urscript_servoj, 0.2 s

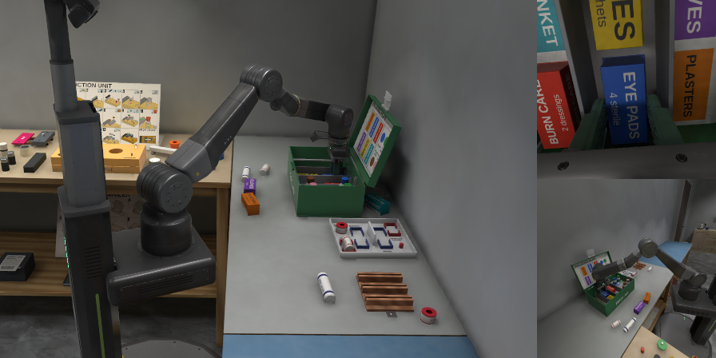R joints -20 63 44 0 73 42, 732 169 849, 0 0 -100, 38 93 0, 40. Torso joints 408. Base. Camera -279 -1318 1642, 41 81 -42, 90 -43 4
servoj([-0.3406, 1.0963, 0.7766, -0.0013, 1.2693, 0.7254])
rq_move(161)
set_torso([0.408])
set_base([0.000, 0.000, 0.0000])

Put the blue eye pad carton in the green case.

servoj([-0.3398, 1.0954, 0.7751, -0.0013, 1.2704, 0.7245])
rq_move(131)
